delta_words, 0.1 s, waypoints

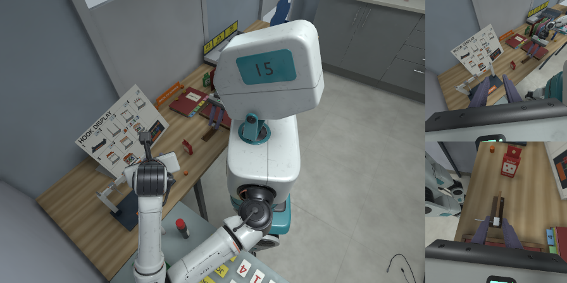R -40 970 857, -29 87 -40, -80 1 60, 36. L -213 595 390, -26 71 66, 93 0 36, 38. Base. Camera 1012, -4 79 61, 100 5 0

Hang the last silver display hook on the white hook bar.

R down 1 close 36 L left 1 tipaway 0 B500500500
